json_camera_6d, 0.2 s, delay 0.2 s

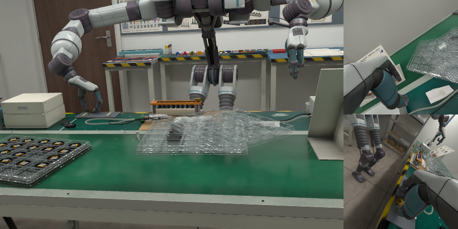R -390 -28 1711, 6 96 27, 98 -1 -18, 25, tips 21 36 154, 34 82 156, 9 80 155. L 454 -158 1318, 6 96 26, 18 -27 95, 30, tips 22 -23 153, 22 -93 155, 9 -54 92. Base. Camera 441, -6 -96 -27
{"right": {"position": [-0.390, -0.028, 1.711], "rotation": [0.175, -0.274, 0.946, 0.983, -0.009, -0.184], "gripper": 0.025, "thumb": [0.021, 0.036, 0.154], "index": [0.034, 0.082, 0.156], "middle": [0.009, 0.080, 0.155]}, "left": {"position": [0.454, -0.158, 1.318], "rotation": [-0.983, 0.007, 0.185, 0.177, -0.268, 0.947], "gripper": 0.030, "thumb": [0.022, -0.023, 0.153], "index": [0.022, -0.093, 0.155], "middle": [0.009, -0.054, 0.092]}, "base": [0.000, 0.000, 0.000]}

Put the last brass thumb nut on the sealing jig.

{"right": {"position": [-0.391, -0.026, 1.712], "rotation": [0.173, -0.273, 0.946, 0.983, -0.007, -0.182], "gripper": 0.003, "thumb": [0.021, 0.039, 0.153], "index": [0.033, 0.072, 0.155], "middle": [0.009, 0.073, 0.155]}, "left": {"position": [0.454, -0.158, 1.318], "rotation": [-0.983, 0.007, 0.185, 0.177, -0.269, 0.947], "gripper": 0.030, "thumb": [0.022, -0.023, 0.153], "index": [0.022, -0.092, 0.155], "middle": [0.008, -0.054, 0.092]}, "base": [0.000, 0.000, 0.000]}
